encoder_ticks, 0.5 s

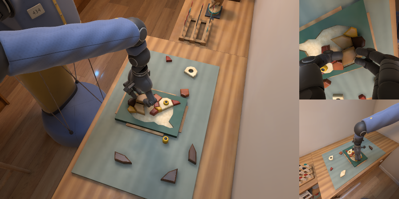R joints 116 28 -119 115 -66 13 10, 682 -96 59, 0 0 -100, -96 27 0, 31, tips 0 -28 159, 15 26 160, -15 26 161. Torso joints 611. Base. Camera 980 -578 893, -26 49 -83, 88 47 0
3364,2364,689,3357,1300,2200,2164,31,0,-28,159,15,26,160,-15,26,161,611,0,0,2048

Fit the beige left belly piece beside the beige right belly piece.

3352,2362,686,3356,1304,2187,2164,17,0,-23,157,15,22,158,-15,21,159,611,0,0,2048
